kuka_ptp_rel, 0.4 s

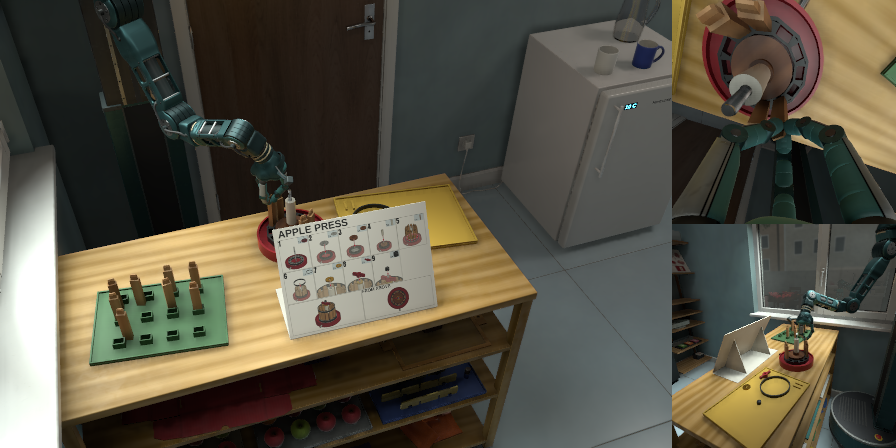R joints -31 23 87 29 -85 134, 446 281 154, -3 -3 -100, -15 -99 3, 4, tips 0 -10 153, 8 4 151, -11 6 153. Torso joints 795. Base. Camera 1909 -59 1344, -71 26 -65, 35 94 -1

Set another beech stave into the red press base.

PTP_REL {A1 0.16, A2 -0.44, A3 -3.05, A4 0.55, A5 3.10, A6 -2.23}
GRIP(0.0)
